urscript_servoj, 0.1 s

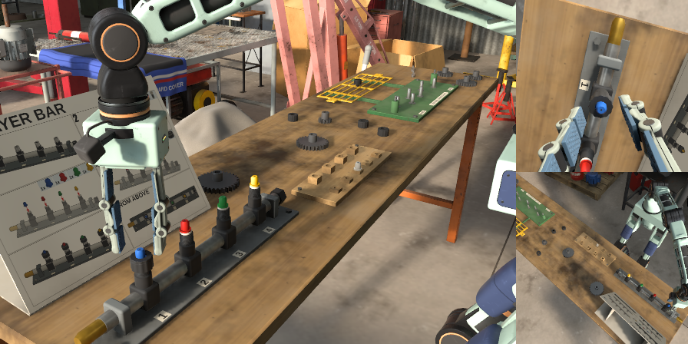R joints -37 64 19 49 -18 69 114, 506 476 134, 0 0 -100, 88 48 0, 47. Torso joints 380. Base. Camera 15 924 528, 49 -77 -41, -84 -54 1
servoj([-0.6545, 1.1222, 0.3236, 0.8599, -0.3119, 1.1983, 1.9835])
rq_move(168)
set_torso([0.380])
set_base([0.000, 0.000, 0.0000])

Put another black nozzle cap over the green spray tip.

servoj([-0.6565, 1.1029, 0.3240, 0.8410, -0.3041, 1.2373, 1.9773])
